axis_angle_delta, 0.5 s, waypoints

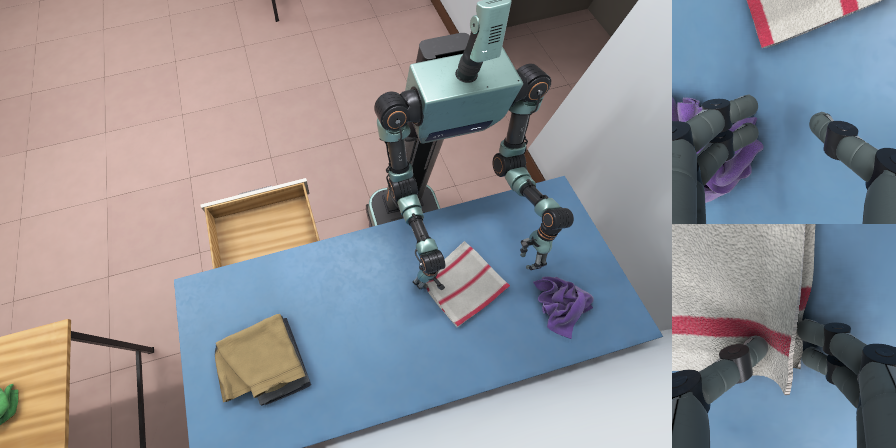R 522 -172 819, 3 7 -100, 40 -92 -5, 23, tips 0 -21 145, 12 18 147, -12 21 147. L 556 204 922, 28 -13 -95, -96 -4 -27, 38, tips 0 28 145, 12 -27 146, -12 -27 146. Base. Camera 843 -563 2301, -40 6 -91, 22 98 -4

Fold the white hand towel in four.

right position: -0.3 0.6 -0.5; rotation: -0.87 0.46 -0.14 0.3; gripper: 0.8; thumb: 0.0 0.7 0.1; index: 0.0 -1.0 0.0; middle: 0.0 -0.9 0.0
left position: 0.0 0.0 0.0; gripper: 3.8; thumb: 0.0 0.0 0.0; index: 0.0 0.0 0.0; middle: 0.0 -0.1 0.0
base: 0.0 0.0 0.0
